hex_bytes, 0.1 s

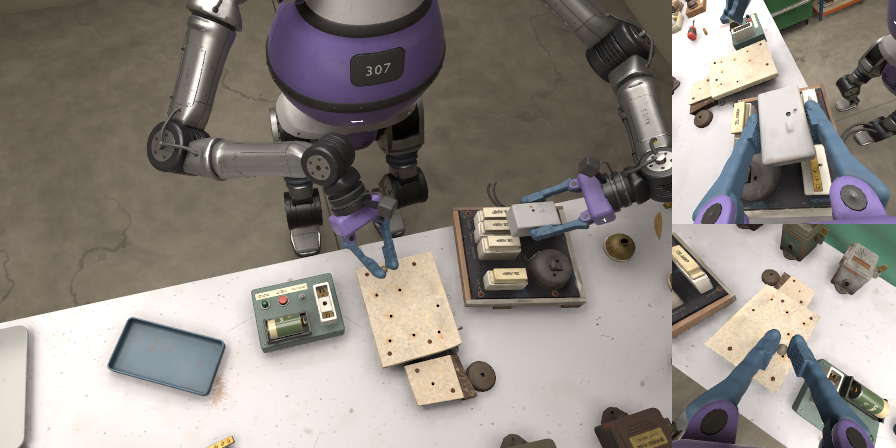R 93 817 338, 46 64 -61, -80 1 -60, 11. L 371 819 435, -81 58 -7, -9 -1 100, 48. Camera 957, 1 89 46, 100 -1 0

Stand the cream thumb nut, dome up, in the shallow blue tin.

7D691E7B7795800858FFF8807AB8C18858187A09D4
